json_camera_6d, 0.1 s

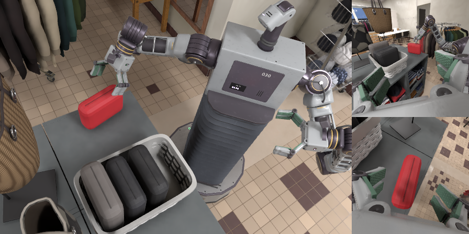R -262 -121 1028, -52 76 39, -71 -63 30, 112. L 320 46 881, -97 -13 22, 20 -90 37, 112. Camera 2015, 15 -55 -82
{"right": {"position": [-0.262, -0.121, 1.028], "rotation": [-0.475, 0.124, -0.871, -0.713, -0.634, 0.298], "gripper": 0.112}, "left": {"position": [0.320, 0.046, 0.881], "rotation": [-0.157, -0.407, -0.900, 0.204, -0.905, 0.374], "gripper": 0.112}}

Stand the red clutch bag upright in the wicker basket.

{"right": {"position": [-0.262, -0.118, 1.031], "rotation": [-0.475, 0.124, -0.871, -0.713, -0.634, 0.298], "gripper": 0.112}, "left": {"position": [0.320, 0.046, 0.881], "rotation": [-0.155, -0.408, -0.899, 0.204, -0.904, 0.375], "gripper": 0.112}}
